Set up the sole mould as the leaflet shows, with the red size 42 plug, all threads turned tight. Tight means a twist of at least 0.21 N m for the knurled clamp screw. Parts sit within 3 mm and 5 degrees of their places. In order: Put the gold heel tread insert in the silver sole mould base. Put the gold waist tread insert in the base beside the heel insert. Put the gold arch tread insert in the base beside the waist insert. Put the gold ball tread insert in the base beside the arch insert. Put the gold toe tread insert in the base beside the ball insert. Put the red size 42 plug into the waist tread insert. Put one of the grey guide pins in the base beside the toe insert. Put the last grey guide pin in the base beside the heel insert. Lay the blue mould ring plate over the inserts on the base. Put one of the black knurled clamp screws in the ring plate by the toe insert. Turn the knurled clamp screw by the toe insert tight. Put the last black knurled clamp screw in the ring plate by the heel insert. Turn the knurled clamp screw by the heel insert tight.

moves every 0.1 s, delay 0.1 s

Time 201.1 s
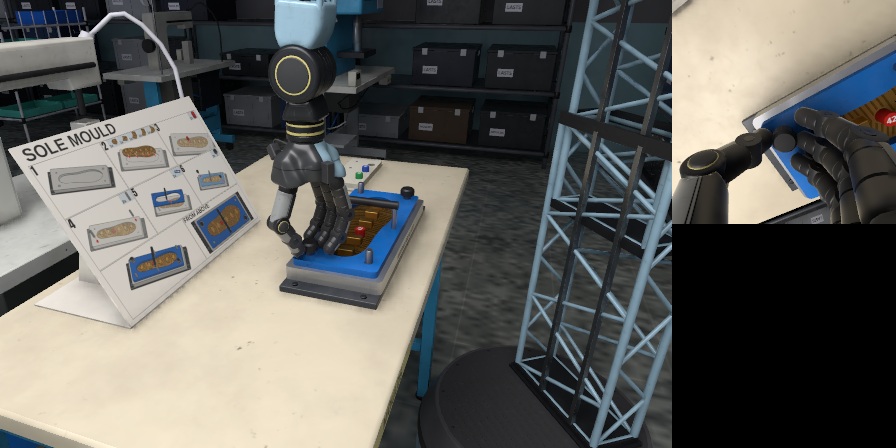C524 R488593442500600500591500542025t500475676i530520677m500524679r470520677e509409441

R500499500500561501500
R500500501500553500500e517504470
R500500500501542500500
R500499499501524500500
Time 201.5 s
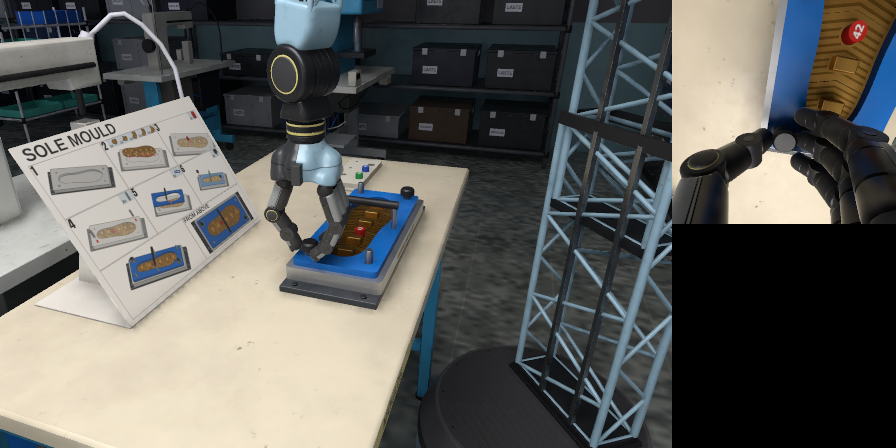C524 R488593442500600500594499466025t500476676i530520677m500524679r470520677e514411431

hold
R500500500500501500500
R500500500
Rt500503499
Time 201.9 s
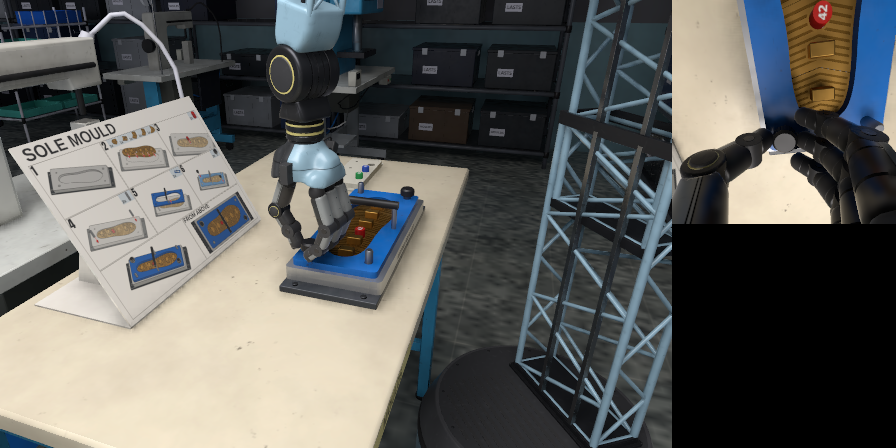C524 R488593442500600500588500452025t500476676i530520677m500524679r470520677e516411429

Rt500502499m500497499
Rt500501500m500499500
R500500500500499500500t500499500i500501500m500501500r500501500
Rm500501500
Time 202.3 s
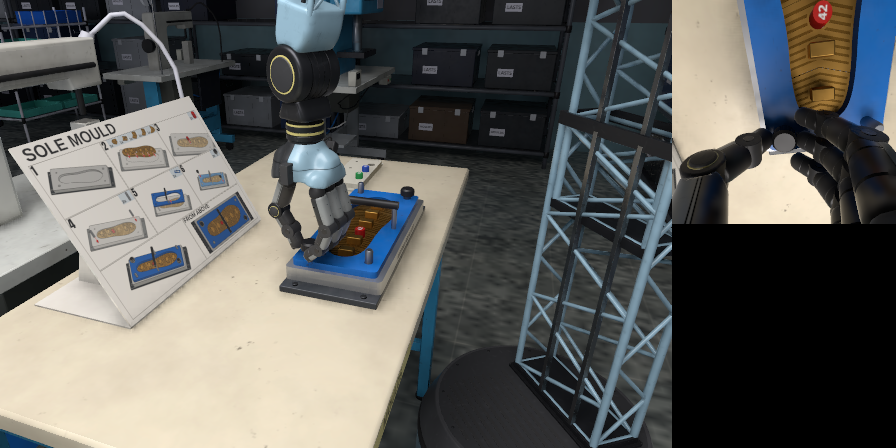C524 R488592442500600501588500452026t500475676i530520677m500525679r470520677e516411429

R500500500500494500500t500499500i500502500m500501500r500502500
R500500500500484500500t500499500i500502500m500502500r500502500
R500499501500471500500t500495500i500505500m500505500r500505500
R501500500499458500500t500495500i500506501r500506501
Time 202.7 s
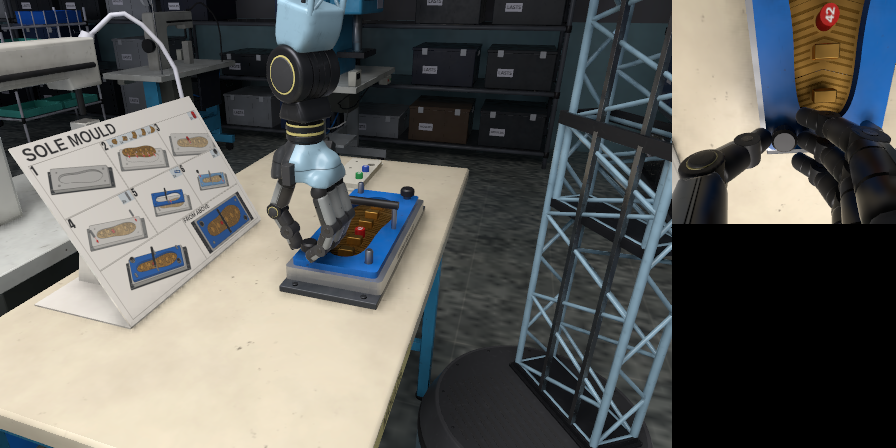C524 R488593442500600501594500466030t500473676i530522677m500526679r470522677e514411431

R501500500499449500500m500502500r500506501
R501500500500443500500i500503500m500500499
R501500499500439500500i500502500
R502500499500438499500
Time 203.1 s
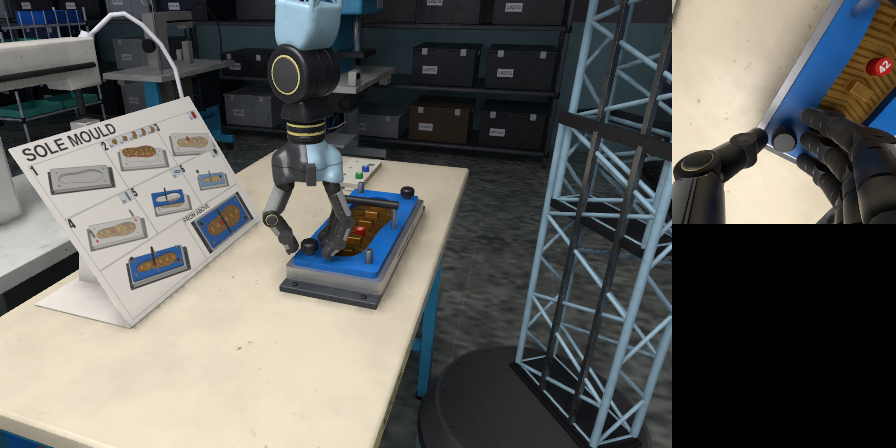C524 R488592442500600501593500536037t500469676i530528678m500529678r470528678e509409440

R501500500500438499500
R501499501499438499500
R501500501499438500500
R501500502499438500500
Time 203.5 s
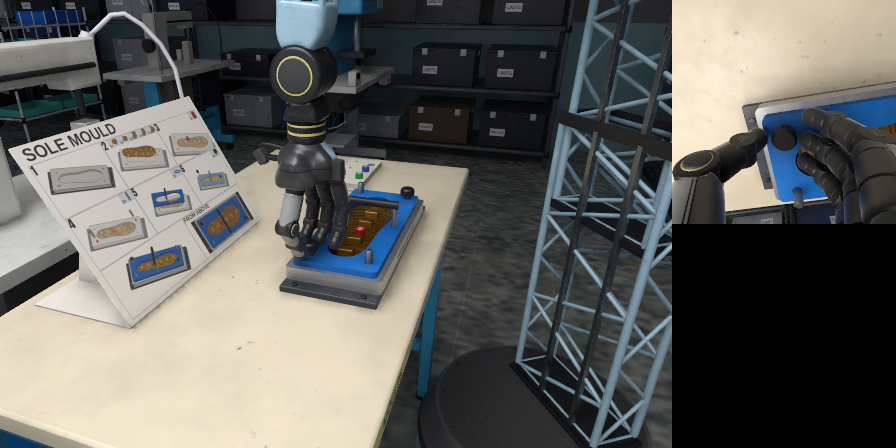C524 R489593442500600501542499591037t500469676i530529678m500529678r470528678e507409443

R501500502500438500500
R501500502500438500500
R501500502500438500500
R500500502500438499500
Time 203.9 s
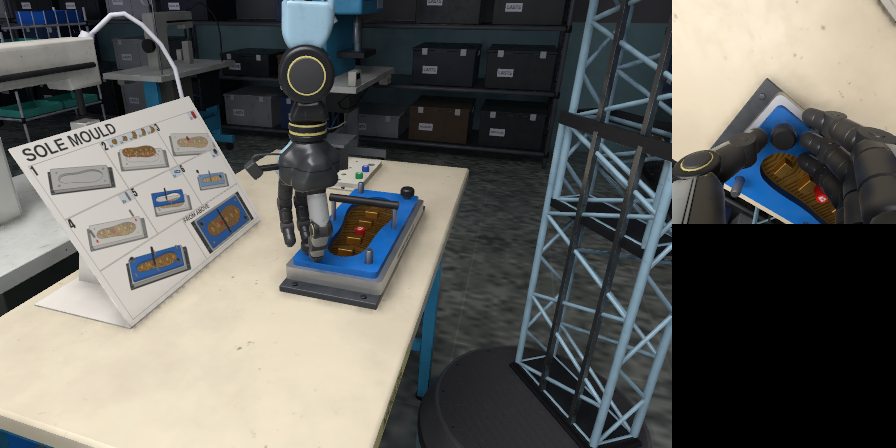C524 R489593443500600501448499586037t500469676i530529678m500529678r470528678e505409448

R498499502500438499500
R497500502500438499500
R498500502499438500500
R498500501499438500500
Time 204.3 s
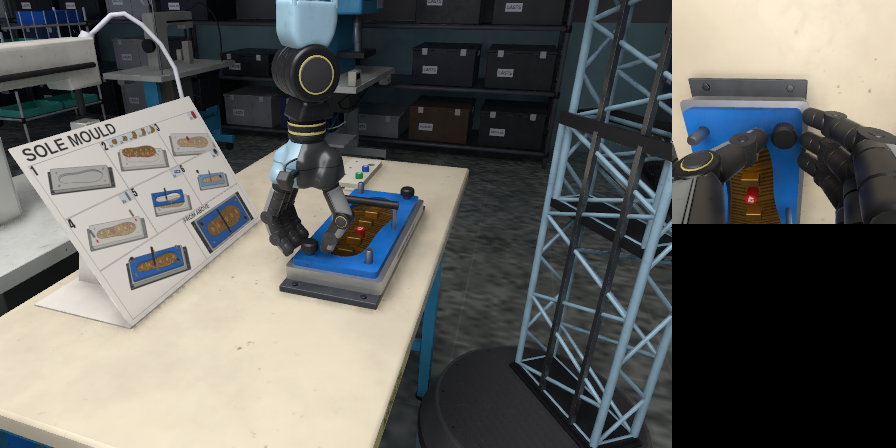C524 R488593443500600501401500516037t500469676i530529678m500529678r470528678e504409451

R497499500500438500500
R497500499500438500500
R497500499500438499500e494501516
R498500499500438499500
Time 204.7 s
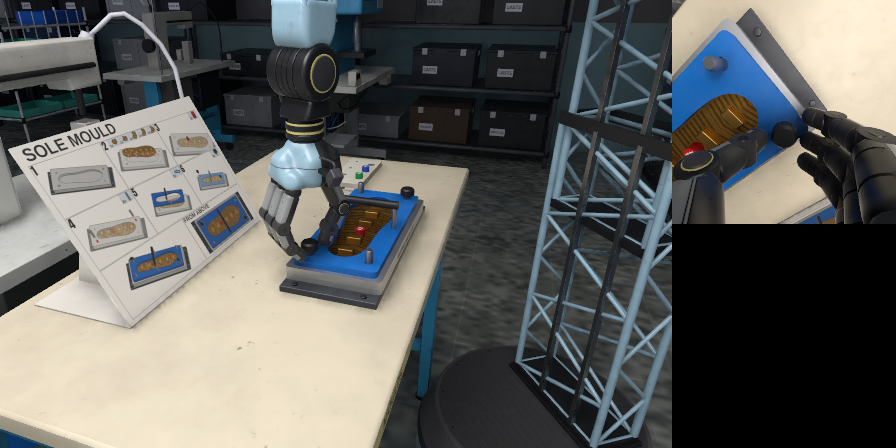C524 R488593443500600500424500434037t500469676i530529678m500529678r470528678e502409455

R497500498500438500500e493503520
R499500496500438500500
R499500496500437500500
R499499496499441500500
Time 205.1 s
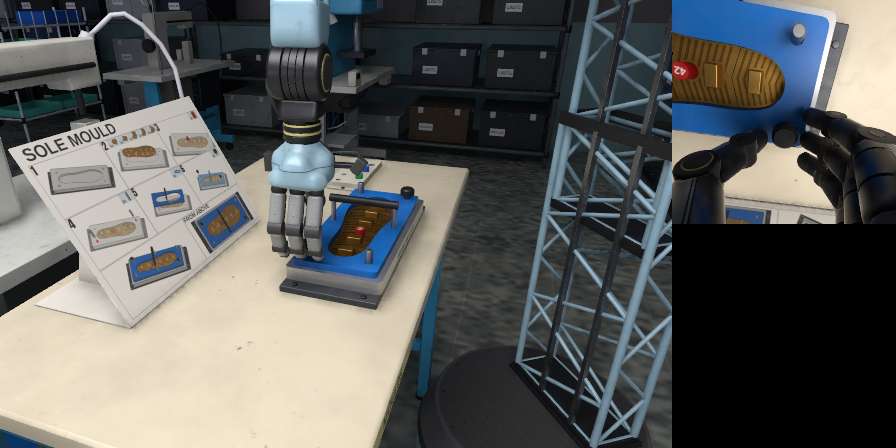C524 R487593442500600501501501400037t500469676i530529678m500529678r470528678e500410463

R500500497499446499500
R501500497500449500500
R502500498500451500500
R503500497500452500500
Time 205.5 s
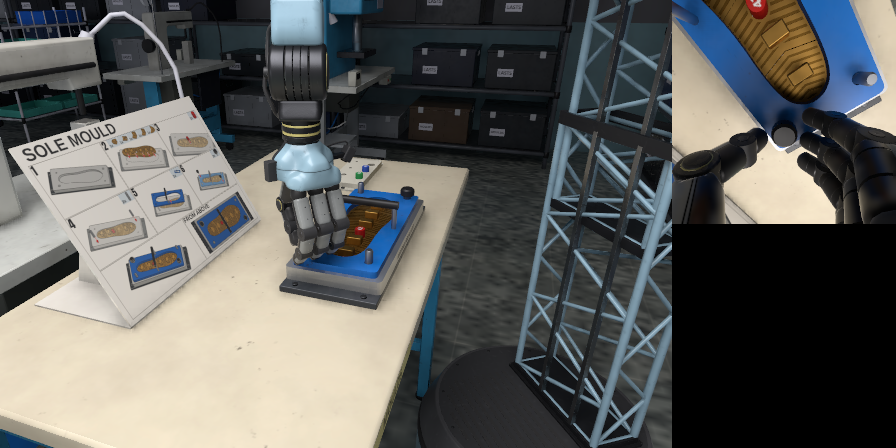C524 R487593441500600500569500428037t500469676i530529678m500529678r470528678e497412472

R502500498500453500500
R503500498500452500500
R503500499500452499500
R504500499500452499500e498503512
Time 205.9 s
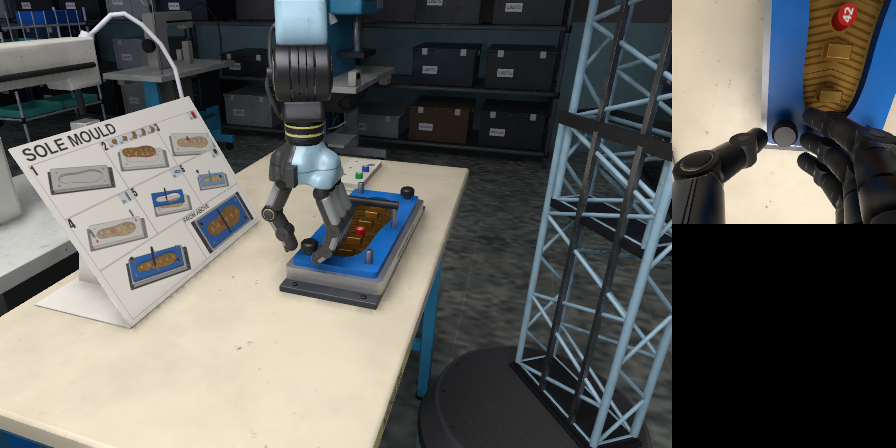C524 R488593440500600501599500486037t500469676i530529678m500529678r470528678e496414476

R504500500499452500500e498504511
R504500501499453500500
R504499501500454500500
R504500501500455500500
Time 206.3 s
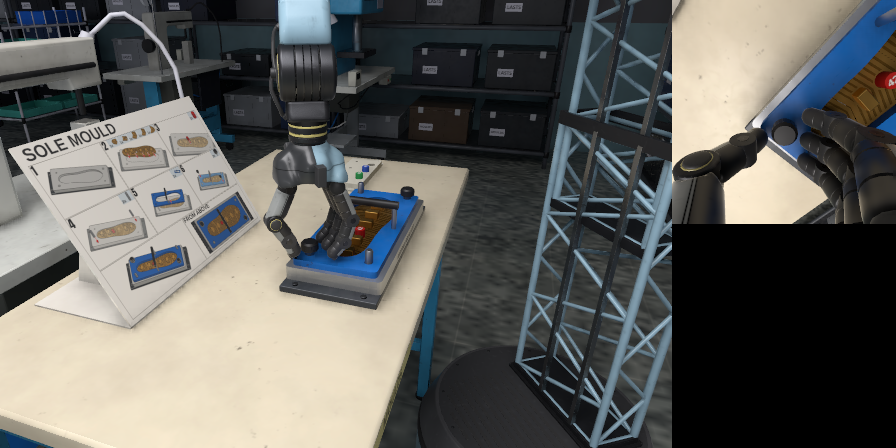C524 R489592440500600500587500550037t500469676i530529678m500529678r470528678e496414479

R503500501500459500500e498499504
R502500502500467499500
R501500502500481500500
hold
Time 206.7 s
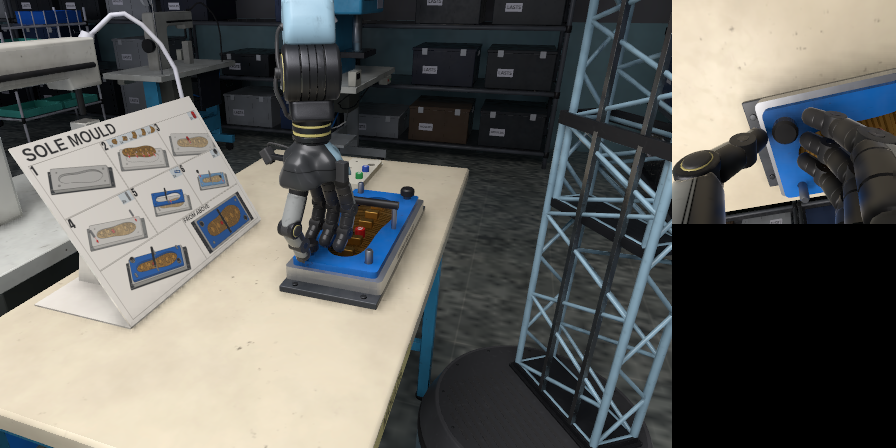C524 R491592441500600501550499587037t500469676i530529678m500529678r470528678e496414480

hold
R500499500
hold
hold
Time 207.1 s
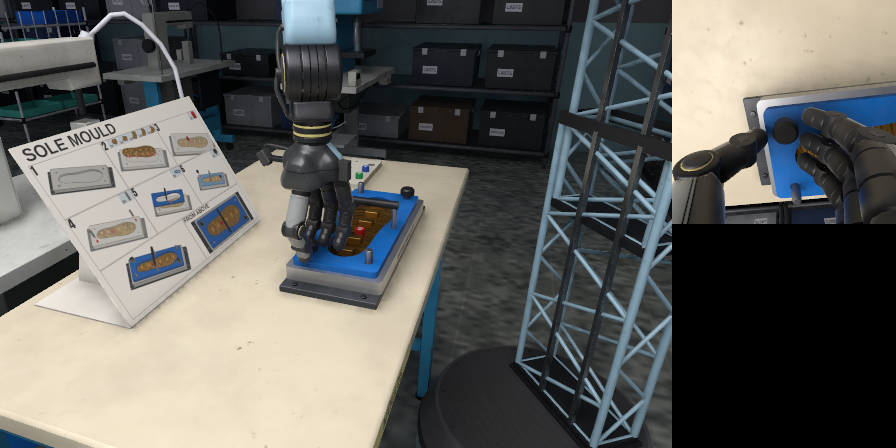C524 R491592441500600500548500588037t500469676i530529678m500529678r470528678e496414479

Rt500504499i500498500m500498500r500498500
Rt500506499i500495500m500495500r500495500
R500500501500501500500t500506500
Rt500505500i500495500m500495500r500495500
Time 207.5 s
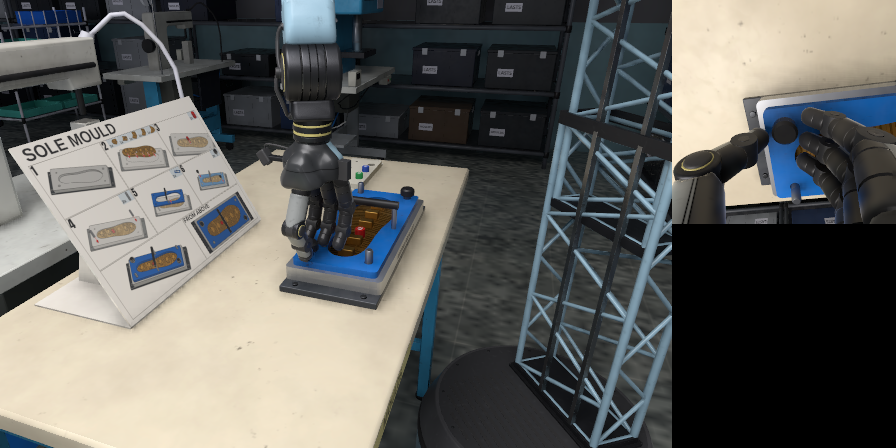C524 R491592441500600500548500588030t500472676i530526678m500526678r470526678e496414479

Rt500505500i500495500m500495500r500495500
R500499500500501500500t500502500i500495500m500495500r500495500
Rt500499500i500495500m500495500r500495500
Rt500499500i500495500m500500499r500495500
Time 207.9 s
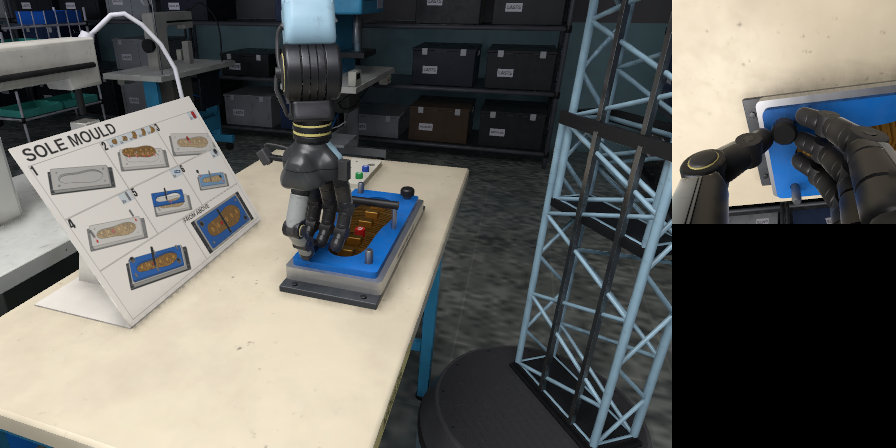C524 R491592441500600500550500587023t500475676i530520678m500522678r470520678e496414480

Ri500495500m500501500r500495500
R499500500500501500500i500495500r500495500
Ri500495500r500495500
R500500500i500495500r500495500
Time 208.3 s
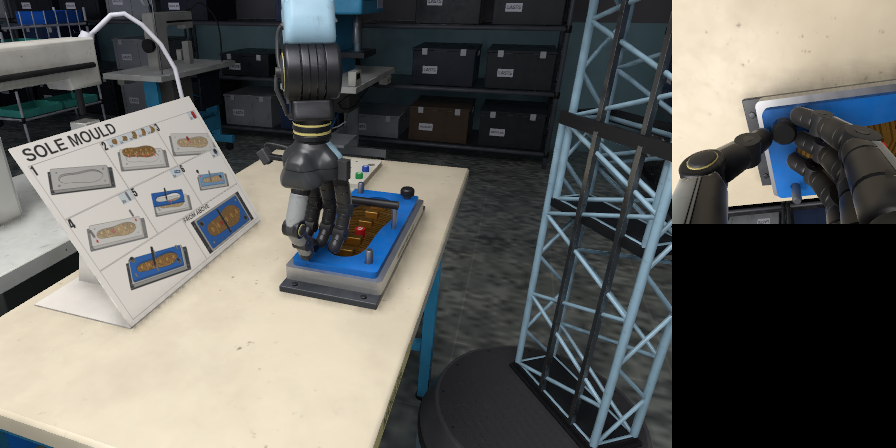C524 R490592441500600500550500586025t500474676i530514678m500522678r470514678e496414480

R500500500500501500500i500495500r500495500
R500500500500503500500i500495500r500495500
R500500499500510500500t500506498i500498499m500497499r500498499
R499500498500520500500t500513496i500494497m500493498r500496498
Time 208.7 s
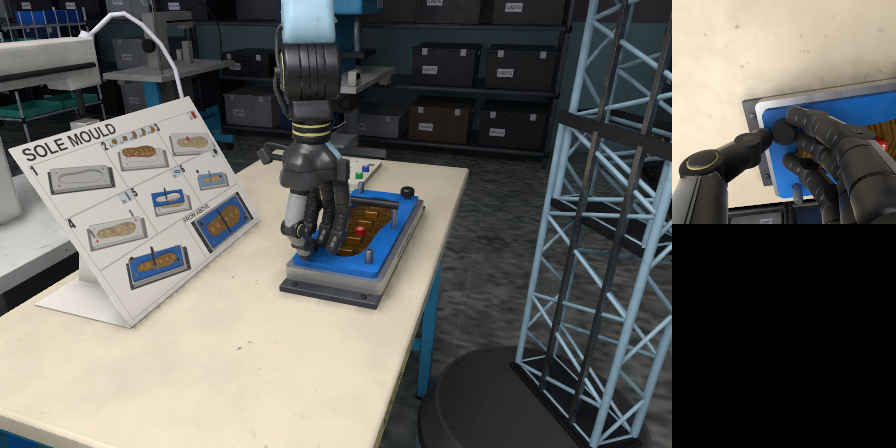C524 R490592441500600500552500585025t500474676i530511679m500522678r470509678e496414480

R498500498500532500500t500517494i500493496m500491497r500495497
R498500498500541500500t500518493i500491496m500489497r500494497e500501500
R497500498500546500500t500521491i500489495m500486496r500493497
R497500499500548500500t500523489i500487494m500485495r500494497e500501500
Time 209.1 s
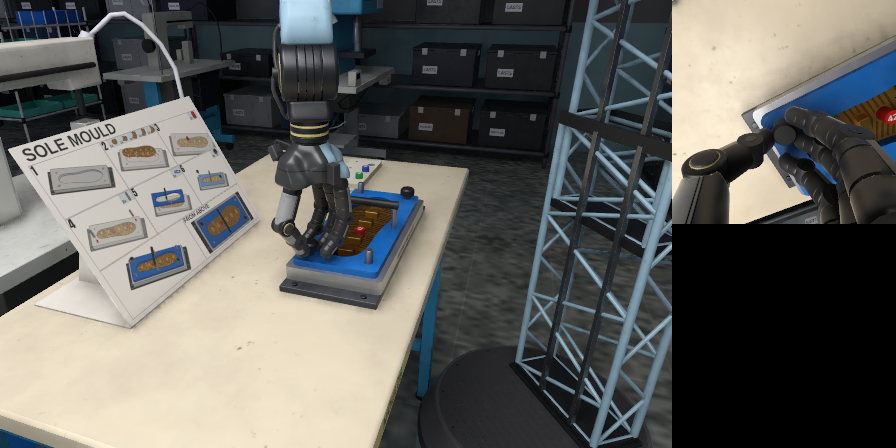C524 R490593440500600500585500552020t500478675i530510678m500521678r470503675e496414479

R497500499500548500500t500527486i500485493m500482493r500494496
R497500500500548500500t500527487r500496498
R497500500500547501500e502496489
R497500501500547501500
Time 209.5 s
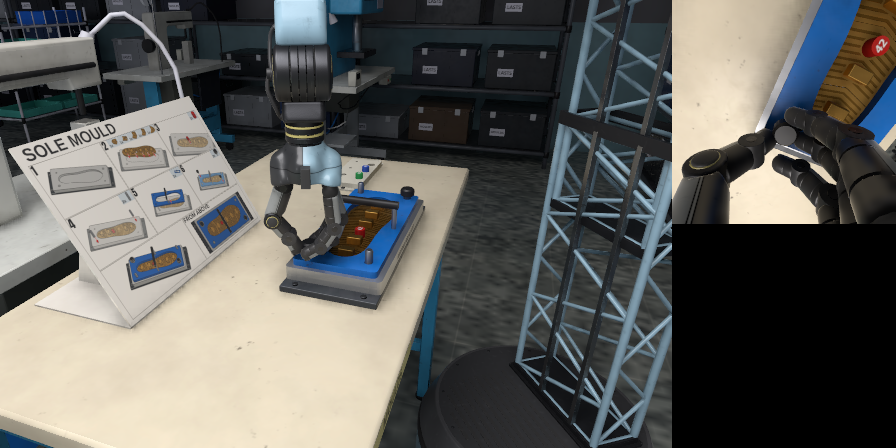C524 R488593440501600500599499488019t500479675i530509677m500522678r470496672e496414477

R497499501500548501500
R497499502500549500500
R498500502500550500500
R498499503500551501500
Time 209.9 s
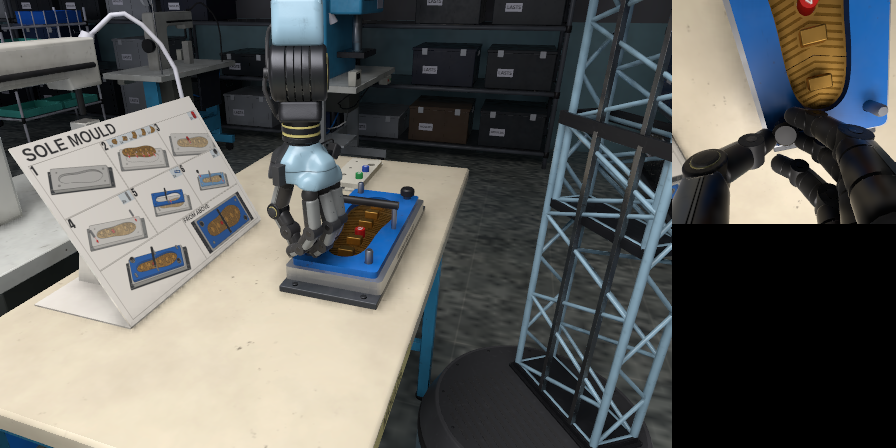C524 R486593441501600500571500429019t500479675i530509677m500522678r470496672e497413473

R499499503501552501500
R499499503501555500500
R500499504501558500500
R501499504500560501500
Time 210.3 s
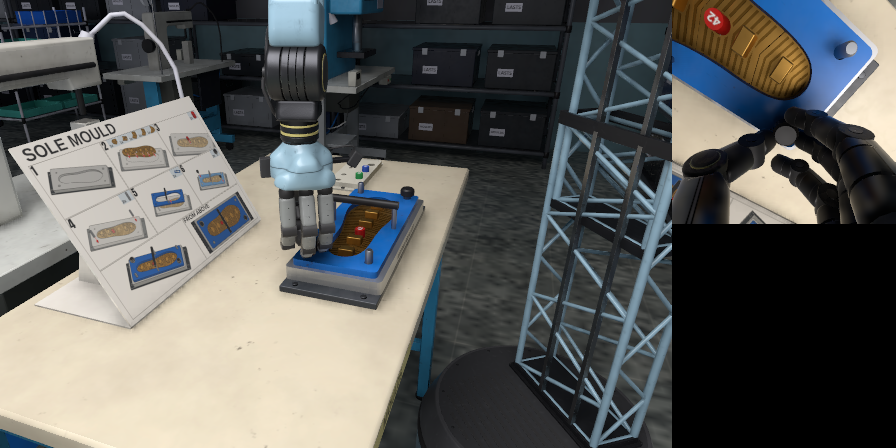C524 R486593442501600500514500401019t500479675i530509677m500522678r470496672e499411466

R501499504501561501500
R502499504501561500500
R503499503501561500500
R503499503501562500500
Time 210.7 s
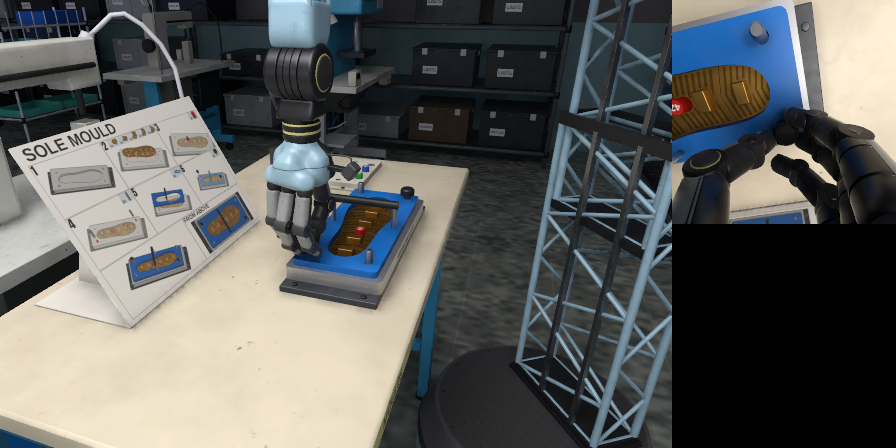C524 R487593444500600500428500431019t500479675i530509677m500522678r470496672e502409457

R504499502501562500500
R504499501501562500500
R504499500501561500500
R504499500501561500500
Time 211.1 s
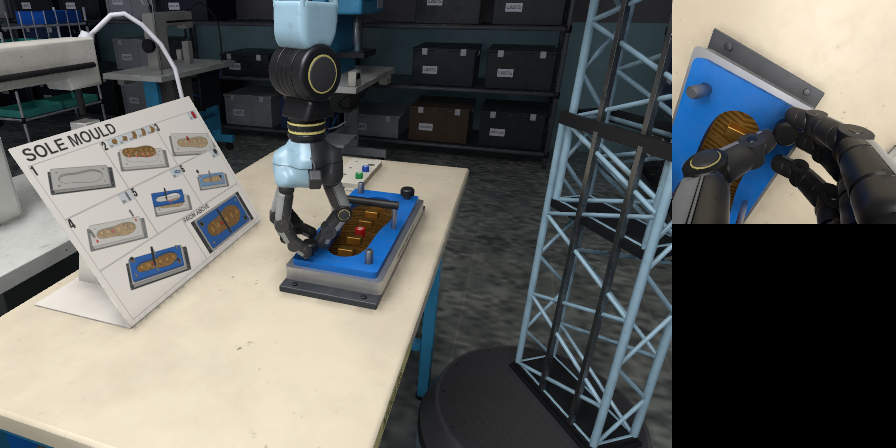C524 R489593444500600500400500498019t500479675i530509677m500522678r470496672e503409453

R504499499501562500500
R503499498500562500500
R503499497500562500500
R502498497500562500500t500525488i500487494m500480493
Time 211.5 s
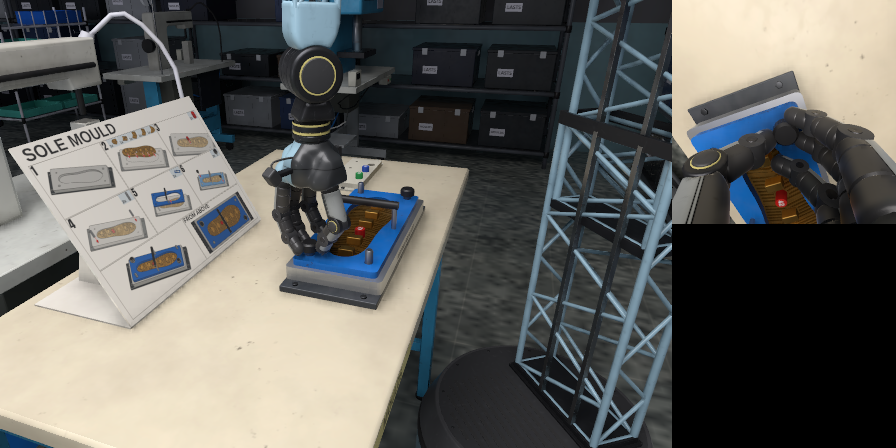C524 R491593443500600500441500581019t500480675i530508677m500522678r470496672e505409448

R501498496500562500500
R500498496500563500500
R500498497500563500500i500491495m500479492
R499498497500564500500e503500493
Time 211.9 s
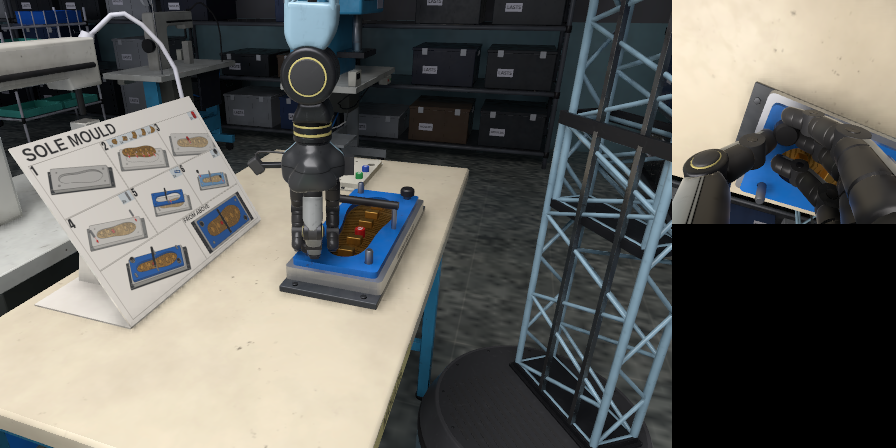C524 R490593441500600501521500598019t500481674i530505676m500523678r470496672e507409443

R500498498500561500500i500495497m500477491
R500498499500556500500t500524488i500494496m500480493
R501497500500544500500e505498491
R503498501500523500500i500503501m500478492
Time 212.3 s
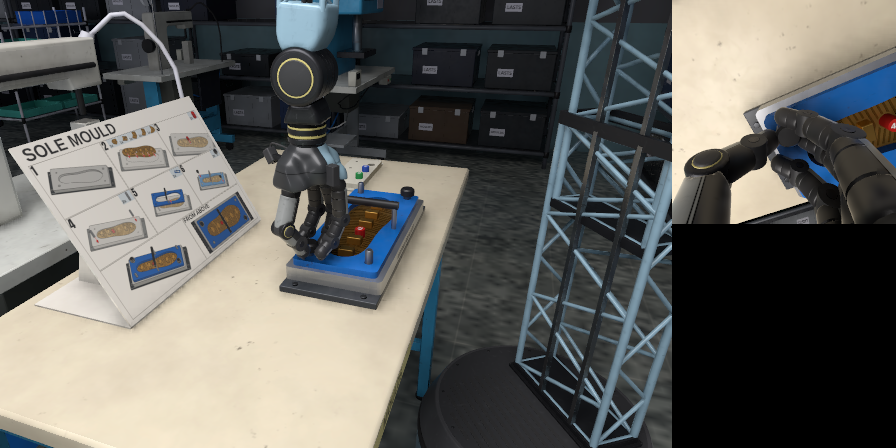C524 R489593440500600500582500557019t500483674i530494670m500525679r470496672e509409440

Rt500523488i500510506
Rt500523488i500513508
hold
R504498503500501500500
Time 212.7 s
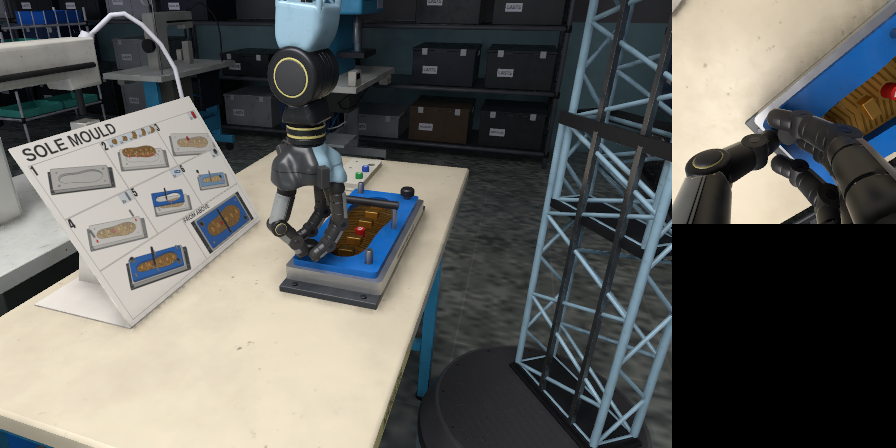C524 R489593439500600501588500547017t500484673i530491668m500524678r470496672e510409438

R503499503500509500500i500514508m500479492
R502499502499520500500
R501498502499528500500i500516509m500478492
R501499503499530500500
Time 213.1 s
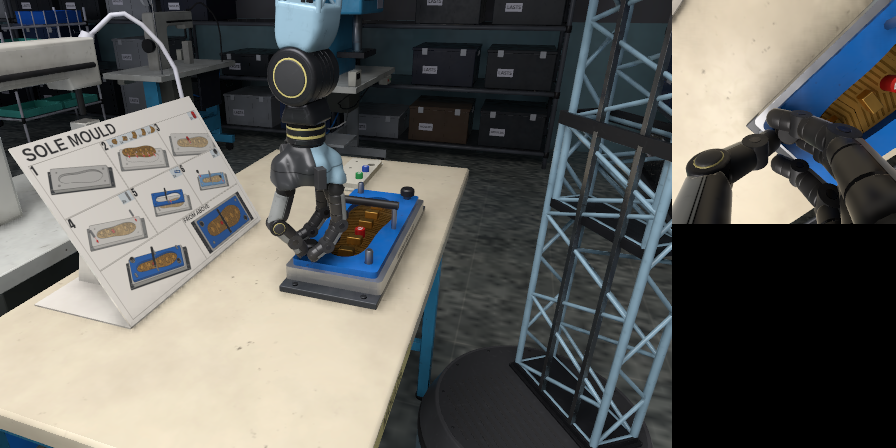C524 R488593439500600501593500536016t500485673i530490668m500523678r470496672e511410437

R502499504500523500500i500520511
R503499504500512500500i500522512m500479491
Ri500524513
Rt500520488i500525514m500479491
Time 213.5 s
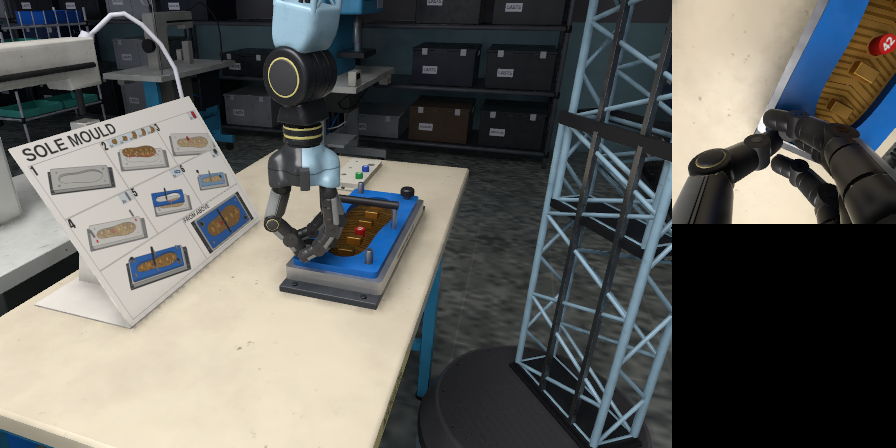C524 R487593438500600501600500508012t500487673i530487666m500522678r470496672e513410433

hold
R505499505t500513493i500515509m500486495
Rt500503498i500504502m500496499
Rt500499500i500501500m500501500
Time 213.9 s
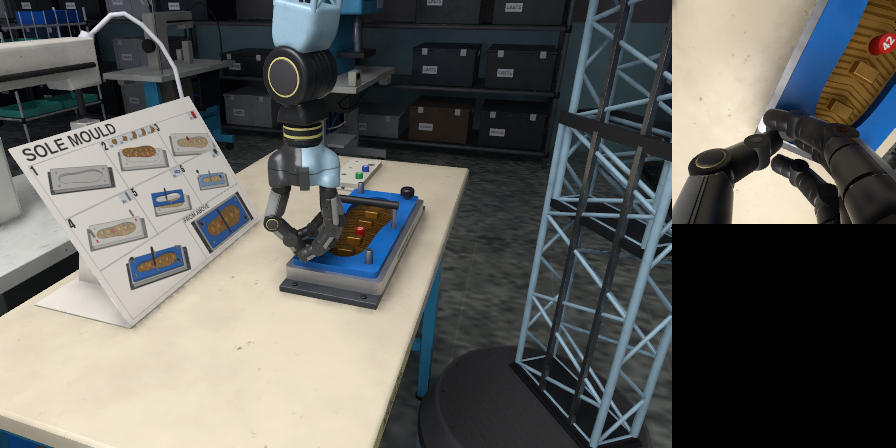C524 R487593438500600501600500507012t500486673i530487666m500522678r470496672e513410433

Rr500501500
Rt500501499i500503501m500502500r500502500
Rt500501499i500504502m500502500
Rt500499499i500507503m500504500r500504501
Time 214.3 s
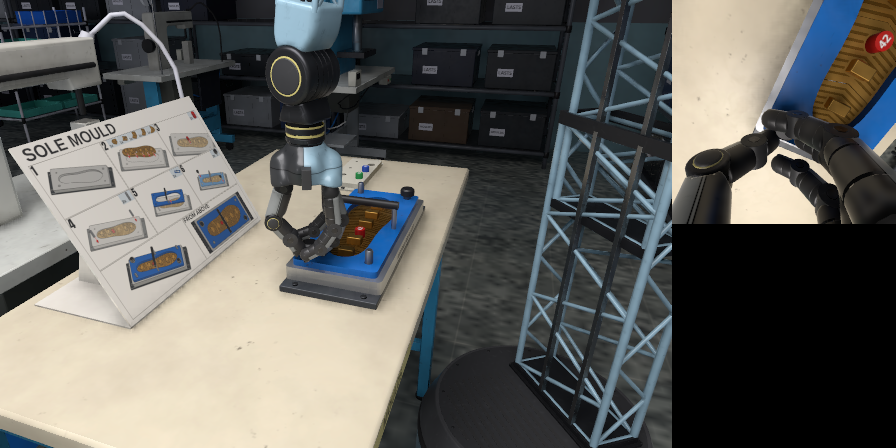C524 R488592438500600500600500507017t500482674i530486664m500523678r470497672e512410434

Rt500492500i500518507m500507500r500515503
Rt500486501i500537511m500510500r500522505
Rt500481501i500549511m500511500r500523504
Rt500483501i500546509m500511500r500523503
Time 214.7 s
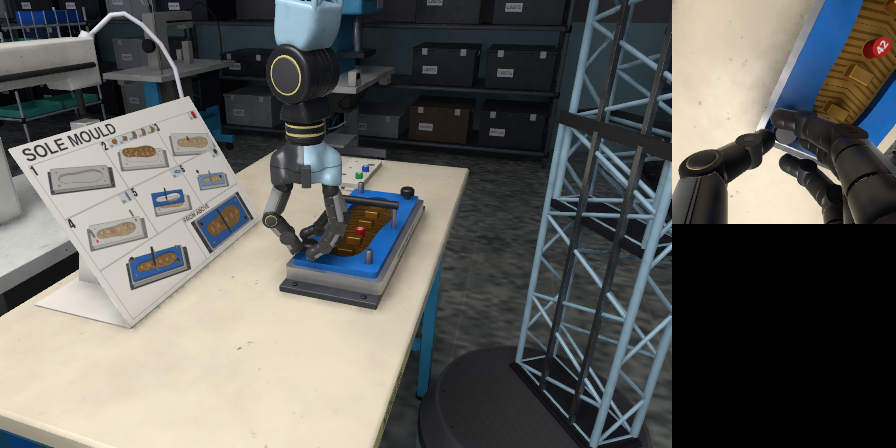C524 R488592440500600501600500506035t500473675i530506671m500531678r470514675e512410435

Rt500487501i500536503m500511500r500520502
Rt500490501i500512501m500512500r500517501
Rt500493500i500501500r500512500
Rt500496500i500495500m500504500r500507500
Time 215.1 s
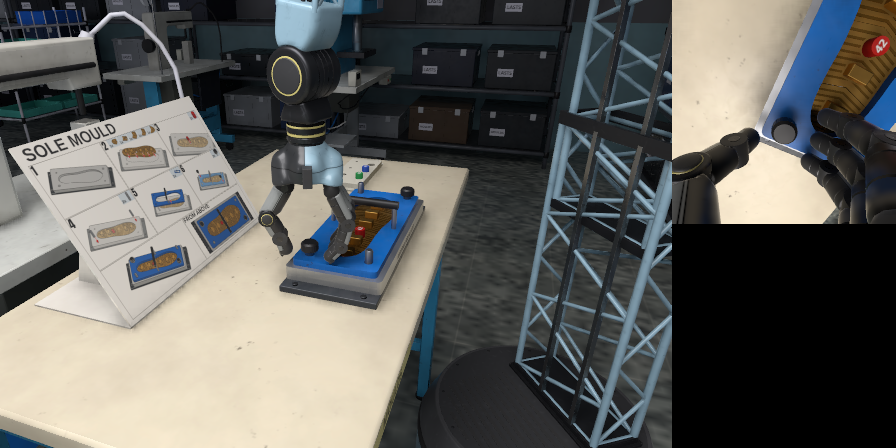C524 R489592440500600501600500506062t500458676i530547678m500543678r470535678e512410435

Rt500499500
Rm500499500
Rt500501500m500498500
Rm500497500
Rm500497500
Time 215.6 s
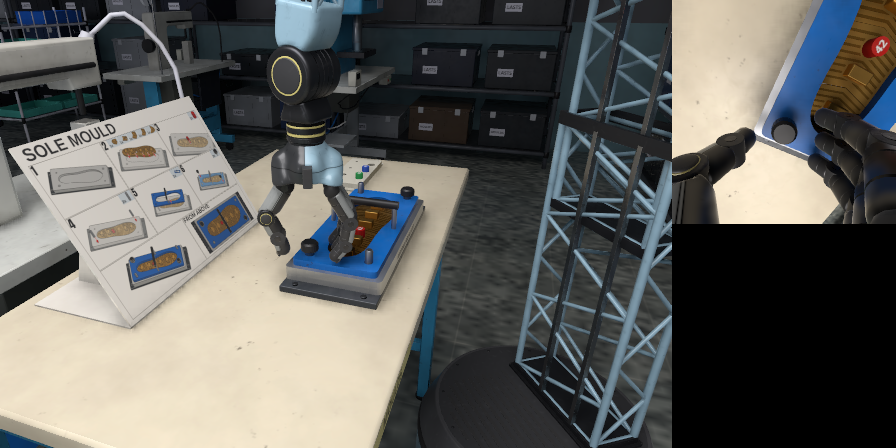C524 R489592440500600500600500507067t500455676i530543678m500545678r470542678e512410435

R500499500m500497500
hold
hold
R500498500m500499500
R500496500e499496502
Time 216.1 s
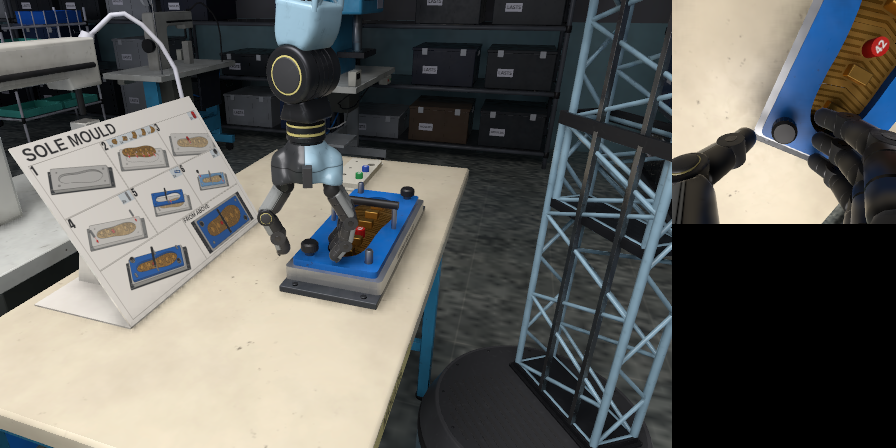C524 R489592440500600500600500507065t500455676i530543678m500543678r470542678e512409435

R501493500499500502500e493490514
R502491501498500503500e486487528
R504491503498501504500
R503490502498500503500
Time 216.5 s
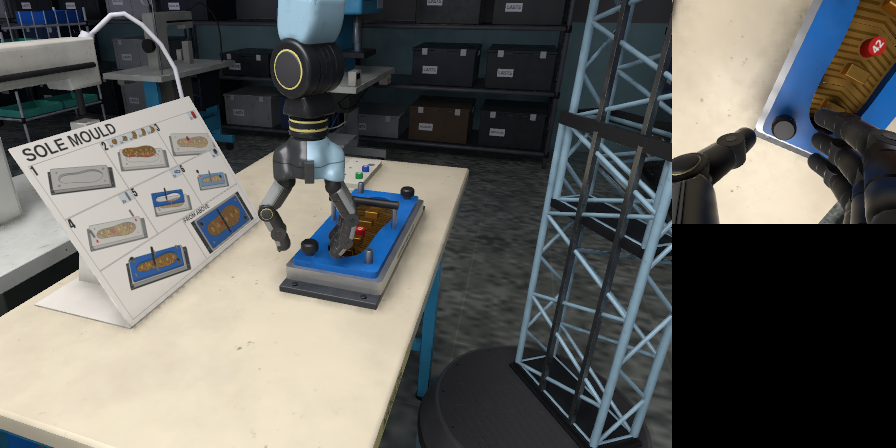C524 R489589439497600499600503507065t500455676i530543678m500543678r470542678e507405445

R503490503499500503500
R501488501499500503500
R503489500498500504500e484500557
R505489502497500506500e484503567
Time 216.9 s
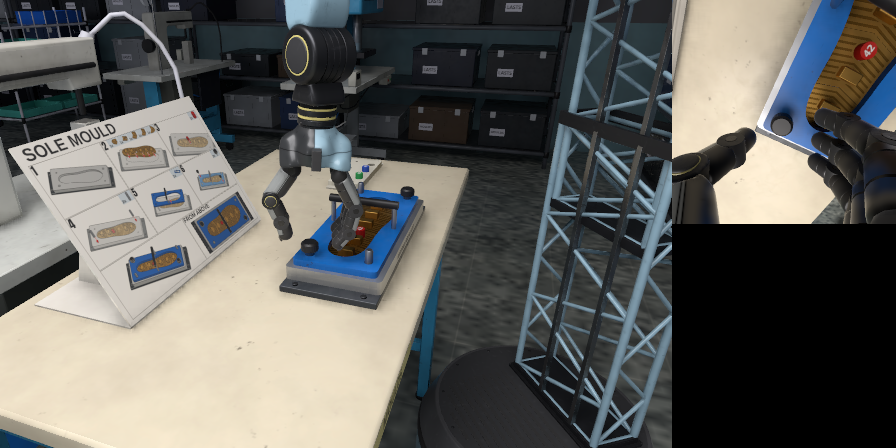C524 R490585440493600498600508506064t500455676i530543678m500543678r470542678e499402466

R505488504496500507500e486508572
R504486503496500509500
R504485501496500509500
R506486500495500509500
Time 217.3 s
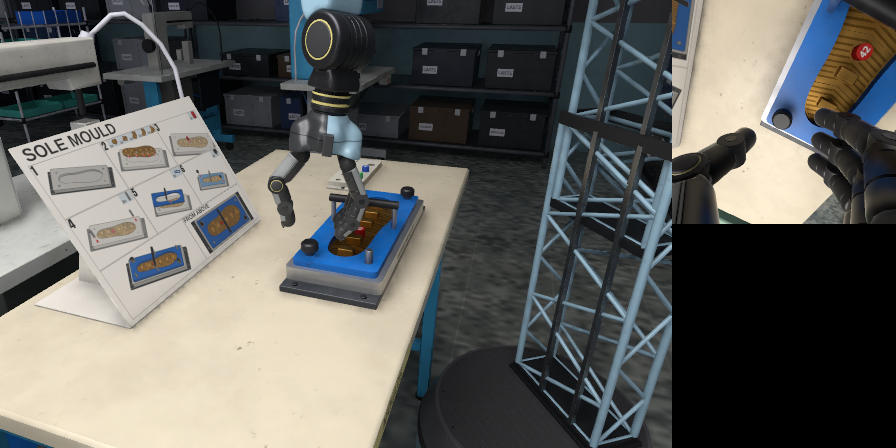C524 R491581441484599494598516506064t500455676i530543678m500543678r470542678e496404486

R506487502495500509500
R506488503496500509500
R506487503496500509500
R507485502495500510500
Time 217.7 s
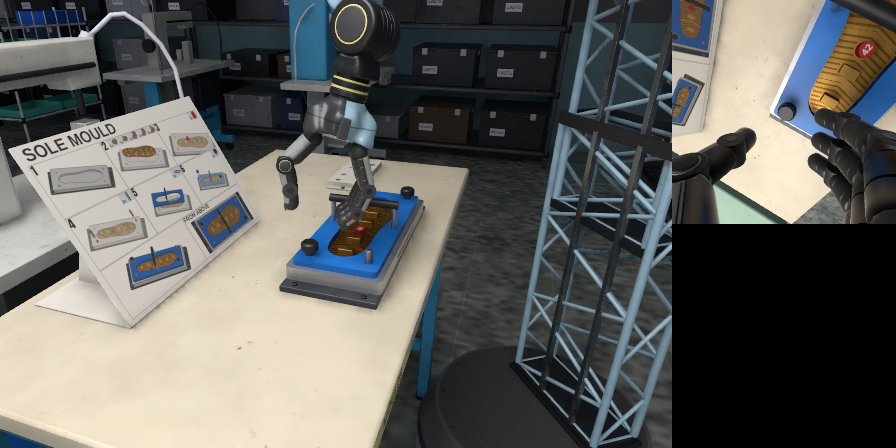C524 R493574442471595488595530504064t500455676i530543678m500543678r470542678e495408505

R510478505493500516500
R513471506491499522500
R516466507489499525500
R516468505489500525500e511544547
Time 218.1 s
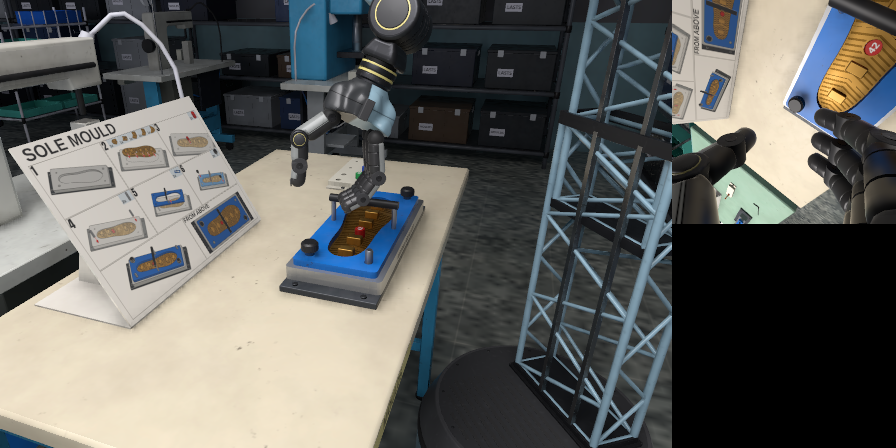C524 R496566443454587481588548502064t500455676i530543678m500543678r470542678e496414518

R514473505489500524500e514551544
R510483504493500517500e511540529
R505493503496500509500e506522511
R501499499499500503500e501507501
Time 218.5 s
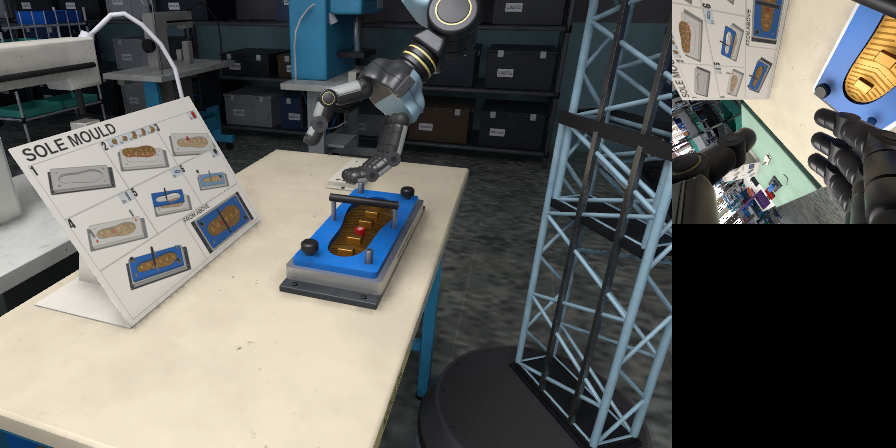C524 R501554445430565470570571494064t500455676i530543678m500543678r470542678e500430535

R500502499
hold
hold
hold
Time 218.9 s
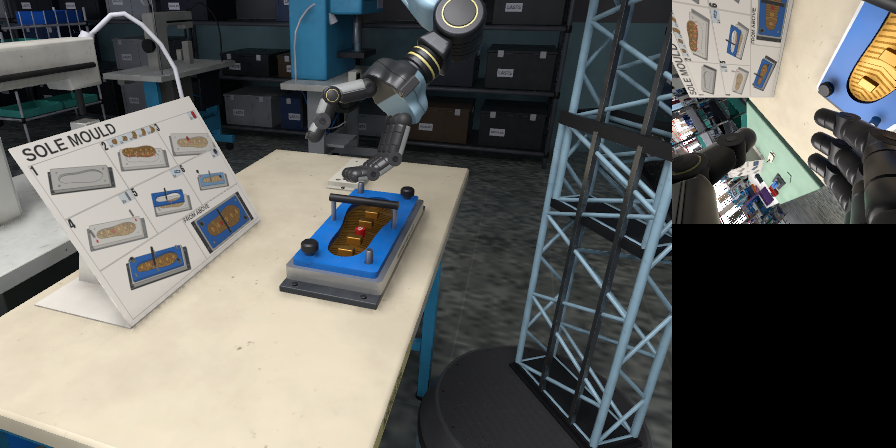C524 R501554445430564470569572493064t500455676i530543678m500543678r470542678e501431535

hold
hold
hold
hold
